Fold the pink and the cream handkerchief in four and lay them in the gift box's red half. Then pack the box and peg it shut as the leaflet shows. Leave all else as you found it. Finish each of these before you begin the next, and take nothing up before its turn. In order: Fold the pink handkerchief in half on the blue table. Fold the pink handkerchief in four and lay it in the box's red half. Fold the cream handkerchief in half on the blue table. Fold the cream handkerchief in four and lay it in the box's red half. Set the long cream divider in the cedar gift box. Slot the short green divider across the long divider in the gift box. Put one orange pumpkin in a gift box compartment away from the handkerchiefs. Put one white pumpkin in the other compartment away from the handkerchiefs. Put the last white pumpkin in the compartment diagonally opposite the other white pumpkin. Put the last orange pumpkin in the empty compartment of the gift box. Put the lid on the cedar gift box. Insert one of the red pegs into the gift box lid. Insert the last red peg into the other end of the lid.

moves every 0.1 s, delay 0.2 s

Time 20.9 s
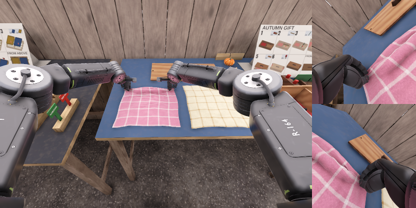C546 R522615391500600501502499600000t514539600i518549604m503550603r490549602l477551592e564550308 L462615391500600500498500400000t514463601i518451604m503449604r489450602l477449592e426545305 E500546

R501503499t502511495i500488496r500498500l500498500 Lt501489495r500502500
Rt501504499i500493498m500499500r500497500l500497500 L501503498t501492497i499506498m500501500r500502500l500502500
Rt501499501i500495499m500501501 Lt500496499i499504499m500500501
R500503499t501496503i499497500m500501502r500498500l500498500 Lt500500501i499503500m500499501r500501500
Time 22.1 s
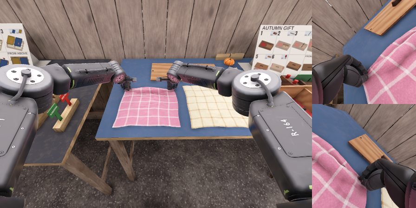C546 R522615392500600501502499600000t512543600i517546604m503545604r490543602l476545592e563551308 L462615391500600500498500400000t513460601i519452605m503454604r489455602l477454592e426545305 E500546

R501500500500500500500t501493505i503497501m500498502r500495500l500495500 L501500499500500500500i492513494r500502500
Rt501494505 Lt503478486m501508496l500502500
R499500499t501495504i499497501m500496501 L500500500
Rt501500502i499494499m500495500 Li494515493
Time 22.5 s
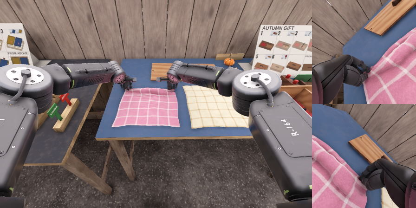C546 R522614392500600501502499600000t512541602i518545605m504544605r489540603l476542592e564550308 L462615391500600500498500400000t513457601i523454604m503453604r489457602l477455592e426545305 E500546

Rt501502501i499493498m500495500
Rt502512495i499490496m500496497 Li495516493
Rt504528486i498482492m501491495
Rt506536479i497477488m501489493 Li497518492
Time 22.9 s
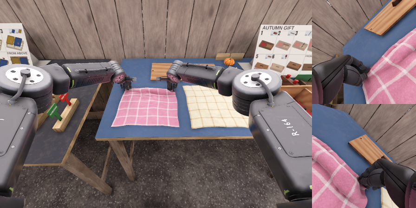C546 R521614391500600501502499600000t512539605i518544606m503541606r490538602l476540592e564550308 L462614391501600500498500400000t512457600i519453605m504453604r489457602l477456592e426545305 E500546

Rt506533480 Li500519491m500509496
hold
Lm500510495
hold
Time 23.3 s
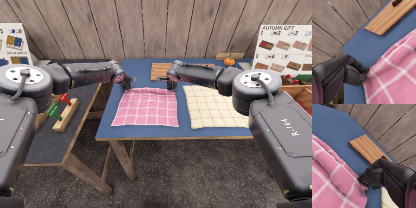C546 R521614391500600501502499600000t512544603i518542605m503541605r490538602l476540592e564550308 L462614391500600500498500400000t512456600i520453605m504452605r489457602l477456592e426545305 E500546

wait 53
R501500499
R501499499
R501497499
R500494498t506529481i497481490m501489494
R500491498t504520488i498486493m501493496r500503500l500503500
R500490498t502505497i499493497m500497498
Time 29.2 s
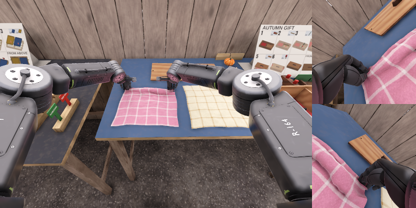C546 R521614391500600500502500600000t512545603i518542605m503541606r490538602l476540592e564550308 L462614391500600500498500400000t512456600i520453605m503452605r489457602l477456592e426545305 E500546

R500489497t501488502i500505500m500507501r500508500l499511501
R500489496t501491501i500502500m500502499r500504500l499504500
R500490495t501487502i500507501m500507500r500509500l500506500
R501492493t501491502i499501500m500502500r500502500l501501499
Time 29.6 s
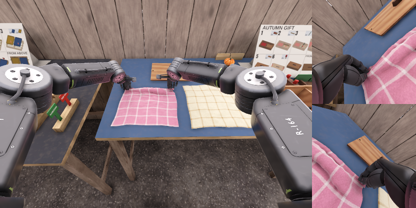C546 R521610390500600501502499600000t511541602i519544605m503544605r490544602l476547592e565548307 L462614391500600500498500400000t512456600i520453605m503452605r489457602l477456592e426545305 E500546

R501495491t501488502i499506500m500507500r500507500l501505500
R501499491t500496501i499502500m500502500r500502500l501503500
R500503492t500492500i500507500m500507500r500507500l500506500
R500507493t500489500i500511500m500510500r500508500l499511500
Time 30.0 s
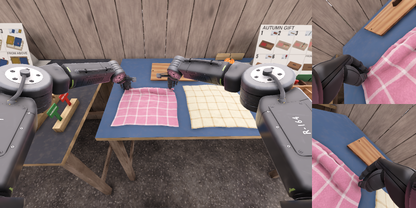C546 R521608388500600501502499600008t512529605i518549606m503550605r490550602l477551592e568546307 L462614391500600500498500400000t512456600i520453605m503452605r489457602l477456592e426545305 E500546

R500509495499499500500t500489500m500510500r500508500
R500510496i500507500r500507500l501508500
R500508498
R500507498
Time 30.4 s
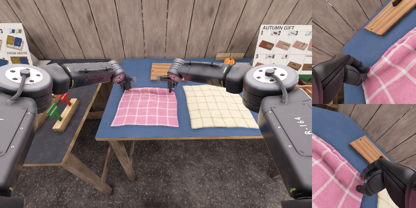C546 R521612386500600500501500600029t512519605i518560606m503560605r490559602l476562592e568547307 L462614391500600500498500400000t512456600i520453605m503452605r489457602l477456592e426545305 E500546

R500505499r500501500
R500504499
hold
hold
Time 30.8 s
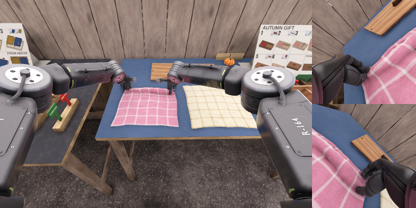C546 R521613386500600500501500600030t512518605i518560606m503560605r490561602l477563592e568548307 L462614391500600500498500400000t512456600i520453605m503452605r489457602l477456592e426545305 E500546

hold
R501500499
R501501499
R501502499
R500502499
R500502499
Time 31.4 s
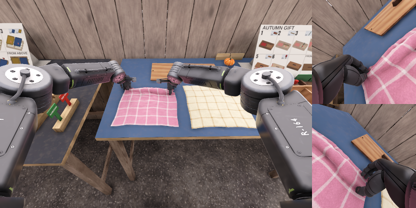C546 R521614386500600500501500600030t512518605i518560606m503560605r490561602l477563592e568549307 L462614391500600500498500400000t512456600i520453605m503452605r489457602l477456592e426545305 E500546

hold
hold
R500502498
Ri500501500
Rm500501501
hold
Rt501500500
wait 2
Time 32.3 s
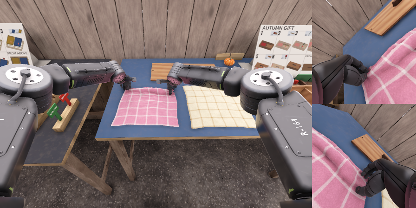C546 R521614387500600500501500600030t513518605i518561605m503561605r490561602l477563592e568549307 L462614391500600500498500400000t512456600i520453605m503452605r489457602l477456592e426545305 E500546

Rt500504499i500498500m500499500r500495500l500495500
R500503499t500509498i500496499m500498499r500494500l500494500
Rt501513497i500493499m500497499
hold
Rt501507498m500498500r500498500l500498500
Rt500504499i500497499m500497500r500498500l500498500
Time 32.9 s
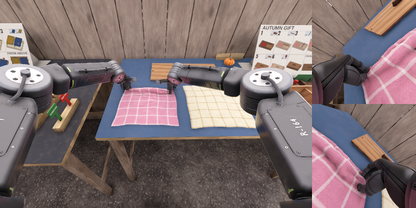C546 R521614387500600500501500600014t514530602i518555604m503558604r490555602l477557592e568549307 L462614391500600500498500400000t512456600i520453605m503452605r489457602l477456592e426545305 E500546

Ri500497499l500498500
Rt500503500r500498500l500498500
Ri500497500m500499500
Rl500498500
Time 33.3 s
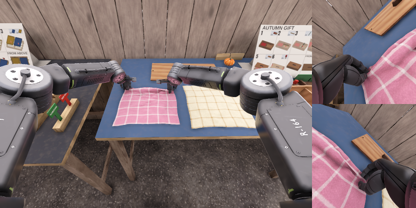C546 R521615387500600500501500600010t513532602i518554604m503555604r490553602l477554592e568549307 L462614391500600500498500400000t512456600i520453605m503452605r489457602l477456592e426545305 E500546

Rt501503500i500496500m500498501r500499500
Rt501503499m500498500r500498500
Rt501504499i499495499m500498500l500498500
Rm500498500r500498500
hold
Rt500502500i500498500r500499500l500499500
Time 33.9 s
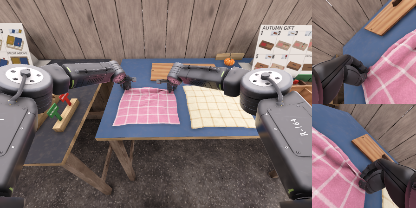C546 R521615387500600500501500600004t514535601i517550604m503552604r490550602l477551592e568549307 L462614391500600500498500400000t512456600i520453605m503452605r489457602l477456592e426545305 E500546

R501502498i500497500m500499500r500499500l500499500
Rt500503500r500499500
R501503499t500503499i500496499m500498500r500498500l500498500
hold
Rt500504499i500496499m500497500r500498500
R500502498
hold
Ri500496499r500499500l500499500
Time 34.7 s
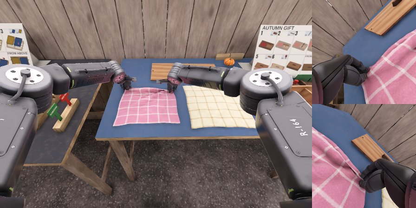C546 R521615387500600500501500600001t513536602i517549604m503550605r490547602l477549592e568549307 L462614391500600500498500400000t512456600i521453605m503452605r489457602l477456592e426545305 E500546

Rt501504499m500498500r500499500l500498500
R501503499i500495499
Rr500499500
R501502499r500499500l500499500
Rt500505498m500498499
Rr500499500
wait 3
R500501497 L501499497
R500499496 L501496495
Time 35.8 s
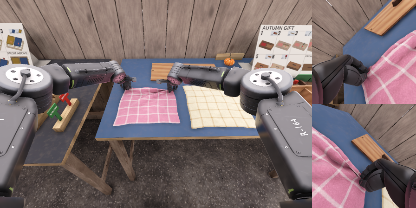C546 R521614387500600500501500600000t513537602i518548605m503548605r490544602l477546592e568549307 L462614391500600500498500400000t512456600i521453605m503452605r489457602l477456592e426545305 E500546

R500495494500500500500 L500492492501500500500
R500490492501500500500i499495498 L500486489
R500485489502500500500 L500482485
R500482487 L500478483501499500500
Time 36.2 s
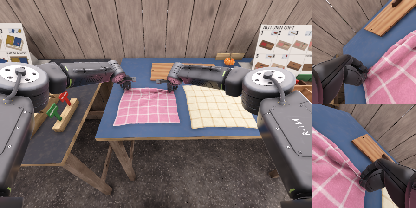C546 R521613385500600500501500600000t513537602i518548605m503548604r490544602l477546592e570547306 L462612388500600501498501400000t512456600i521453605m503452605r489457602l477456592e424543303 E500546

R500480486502500500500 L499477481502499500500
R499480485502499500500 L500476479502499500500
R499480485 L500476478502499500500e487480490
R499481484502499501500 L500477478502500500500
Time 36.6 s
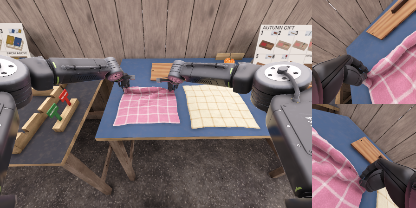C546 R521607381500600503501497600000t513537602i517548605m503547604r490544602l477546592e574543305 L462605383500600503499503400000t512456600i521453605m503452605r489457602l477456592e418536300 E500546

R500482484 L500480478502500500500
R500485484502500500500e509487495 L500482478
R500487484502500500500 L500485478502499500500
R500490484502499500500 L500488478
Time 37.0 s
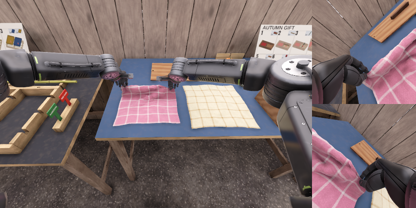C546 R521601376500600505500495600000t513537602i517548605m503547604r490544602l477546592e579538303 L462597375501600506500506400000t512456600i521453605m503452605r489457602l477456592e412530296 E500546

R500492484502499500500 L500491478502499500500
R500494484502499500500 L500493478
R499497484 L500496478502500500500
R499499484502500500500 L499500478502499500500
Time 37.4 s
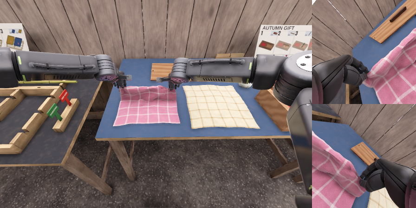C546 R521598370500600508499492600000t513537602i517548605m503547604r490544602l477546592e582536302 L461594367500600509501509400000t512456600i521453605m503452605r489457602l477456592e408527292 E500546

R499502484502500500500 L500504478502499500500
R499505484502499500500 L500506478502499501500e492500494
R500508484502499500500 L500509478
R500510484 L500512478502500500500e491509496
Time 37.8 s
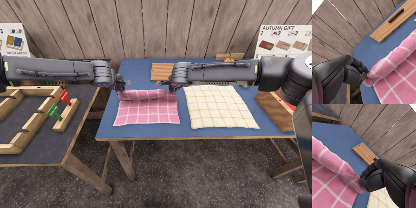C546 R520598365500599511499489599000t513537602i517548605m503547604r490544602l477546592e584536301 L461595361500599511502511401000t512456600i521453605m503452605r489457602l477456592e404528290 E500546

R500512484502500500500 L500515478502499500500e489518497
R499514484502500500500e502505500 L500518478502499500500
R499516485502499500500e502506500 L500520478502499500500
R499517485502499500500 L500521479
